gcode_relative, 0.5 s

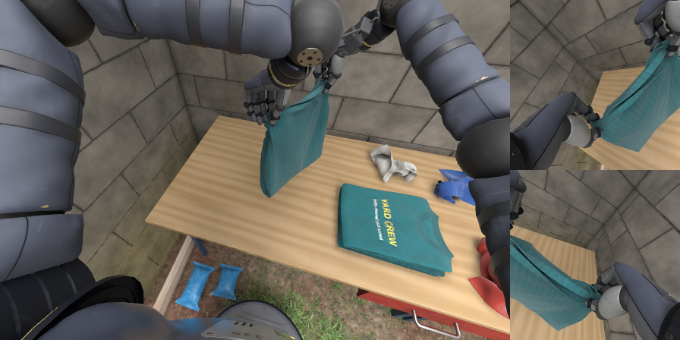R 690 -22 1226, 0 1 -100, 49 87 1, 2, tips 18 33 125, 23 51 126, 4 49 126, -13 47 122, -28 49 109. L 508 86 1227, 0 0 -100, -73 -68 0, 1, tips 15 -36 124, 21 -53 126, 7 -52 127, -13 -47 121, -27 -49 109. Base. Head 15 50. Camera 124 20 1499, 62 17 -77, 26 -97 0

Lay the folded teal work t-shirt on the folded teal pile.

T1 G91 G1 X-0.2 Y0.0 Z1.1 A0.0 B0.0 C0.0 S0.0
T2 G91 G1 X-0.3 Y-0.1 Z1.4 A0.0 B0.0 C0.0 S0.0
